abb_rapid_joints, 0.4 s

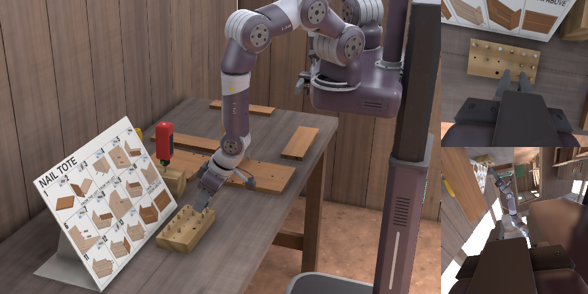R joints 47 53 53 93 -135 -75 165, 206 -119 995, 0 100 -1, -100 0 -2, 49. L joints 52 50 40 90 -52 -26 -2, 349 437 841, 43 0 -90, -2 -100 -1, 21. Torso joints 825. Base. Camera -204 1730 1663, 33 -85 -42, -93 -36 0
T_ROB_R: MoveAbsJ [46.6,53.4,53.3,92.8,-134.8,-75.5,165.0], vmax, fine, tool0;
T_ROB_R: g_MoveTo 49.3;
T_ROB_L: MoveAbsJ [52.2,50.3,39.7,90.3,-51.6,-25.6,-2.1], vmax, fine, tool0;
T_ROB_L: g_MoveTo 21.0;
Set_torso [824.9];
Set_base [0.0,0.0,0.0];

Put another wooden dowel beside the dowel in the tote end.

T_ROB_L: MoveAbsJ [53.5,53.7,37.6,87.8,-54.1,-24.8,-0.4], vmax, fine, tool0;
